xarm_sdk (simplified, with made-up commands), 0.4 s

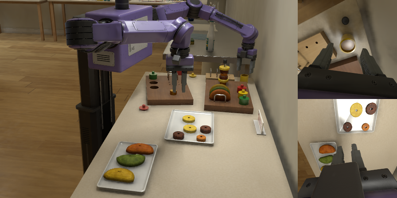R 421 -265 216, 2 0 -100, 92 38 2, 22. L 545 513 79, 0 0 -100, 94 -33 0, 66. Base. Camera 785 -1349 649, -38 84 -39, 91 41 1
right.set_servo_cartesian([420.8, -264.6, 215.7, 179.1, 0.2, 112.5])
right.set_gripper_position(199)
left.set_servo_cartesian([544.6, 512.6, 78.9, 180.0, -0.1, 70.9])
left.set_gripper_position(597)
base.move(0.0, 0.0, 0.0)

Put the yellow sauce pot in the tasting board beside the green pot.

right.set_servo_cartesian([420.8, -264.5, 215.6, 179.2, 0.1, 112.5])
left.set_servo_cartesian([546.0, 512.8, 64.7, 179.8, -0.2, 70.9])
base.move(0.2, 0.0, 0.0)
